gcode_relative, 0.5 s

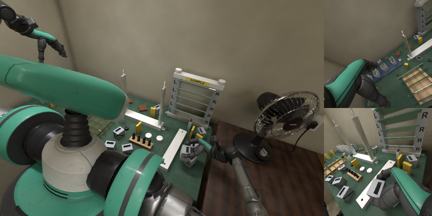R 410 -284 105, -32 70 -63, 94 33 -11, 44, tips 15 17 124, 24 74 125, 6 78 125, -10 42 56, -22 42 51. L 378 417 412, 0 0 -100, -100 0 0, 96, tips 15 12 123, 21 -106 124, 4 -106 125, -13 -107 122, -28 -104 102. Base. Camera -83 -297 721, 75 25 -62, 39 -92 10

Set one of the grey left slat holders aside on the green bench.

T1 G91 G1 X-59.8 Y-29.2 Z-19.4 A-0.3 B0.2 C20.7 S29.8
